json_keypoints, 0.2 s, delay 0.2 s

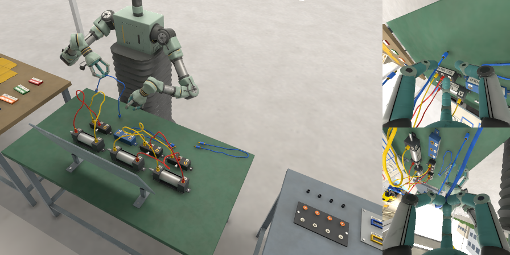R 436 38 315, 5 70 -71, -100 8 0, 4, tips 0 -11 132, 9 5 133, -6 6 132. L 404 161 114, 21 -58 -79, -27 74 -62, 40, tips 0 28 147, 24 -14 147, -24 -14 147. Base. Camera 1392 1015 1234, -64 -28 -71, -45 89 6
{"right": {"points": [429.2, -46.5, 399.8, 447.7, 37.1, 314.9, 423.9, 39.0, 315.0], "thumb": [0.0, -10.7, 132.3], "index": [9.3, 5.2, 132.7], "middle": [-6.3, 5.6, 131.6]}, "left": {"points": [378.4, 230.6, 208.3, 395.5, 183.1, 95.4, 411.9, 138.9, 132.3], "thumb": [0.0, 28.0, 146.9], "index": [24.3, -13.8, 146.6], "middle": [-24.3, -13.8, 146.9]}, "base": [0.0, 0.0, 0.000]}

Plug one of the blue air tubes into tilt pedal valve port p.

{"right": {"points": [429.1, -46.5, 400.0, 445.7, 37.4, 315.2, 425.7, 39.0, 315.2], "thumb": [0.0, -6.6, 129.7], "index": [3.7, 2.4, 128.7], "middle": [-3.5, 2.2, 128.7]}, "left": {"points": [378.1, 230.6, 208.5, 395.1, 183.1, 95.6, 411.5, 139.0, 132.4], "thumb": [0.0, 28.5, 146.8], "index": [24.3, -13.7, 146.6], "middle": [-24.2, -13.8, 146.9]}, "base": [0.0, -0.1, 0.000]}
